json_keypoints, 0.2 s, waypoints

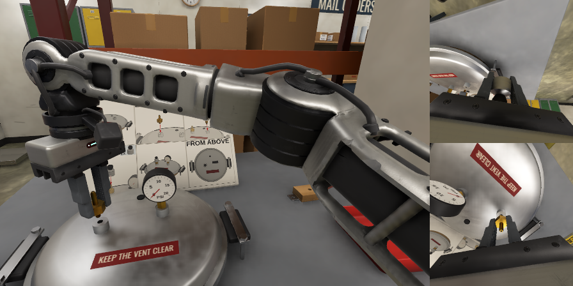R 455 85 122, 0 0 -100, -78 63 0, 21. L 360 265 120, 44 -24 -87, 48 88 0, 33. Base. Head -15 21. Camera 130 -25 333, 90 -25 -35, -27 -96 0
{"right": {"points": [454.6, 84.3, 241.8, 470.6, 71.8, 121.8, 438.5, 97.8, 121.9]}, "left": {"points": [307.8, 294.2, 224.3, 373.1, 288.8, 120.3, 347.6, 241.9, 120.4]}, "base": [0.0, 0.0, 0.000], "head": [-0.269, 0.359]}

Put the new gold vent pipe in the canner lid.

{"right": {"points": [454.4, 83.7, 233.4, 462.3, 77.8, 113.4, 446.5, 90.6, 113.4]}, "left": {"points": [307.6, 293.9, 224.8, 364.9, 273.8, 120.8, 355.3, 256.2, 120.8]}, "base": [-0.1, 0.0, 0.000]}
